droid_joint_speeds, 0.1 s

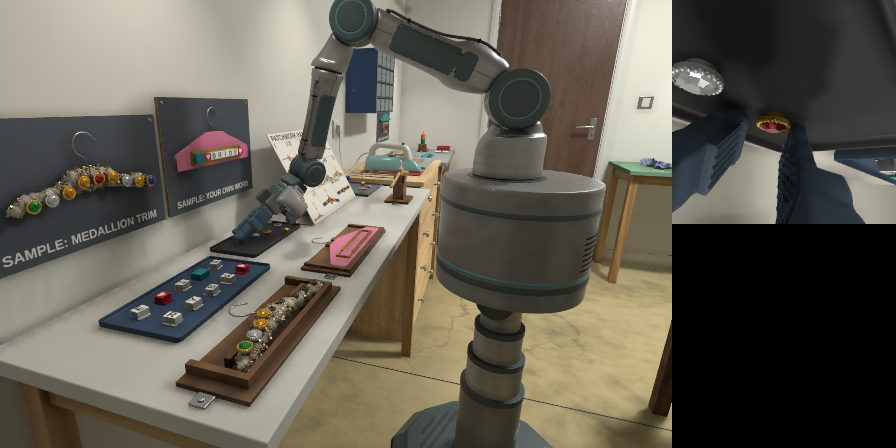R joints -26 59 108 -53 -42 24, 542 399 26, 27 73 -63, -88 45 14, 26. Torso joints 258. Base. Camera -269 975 350, 62 -73 -29, -76 -65 0

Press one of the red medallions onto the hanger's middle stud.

[0.00, 0.00, 0.00, 0.00, 0.00, 0.00, 0.71, 0.000, 0.000, 0.000, 0.00]
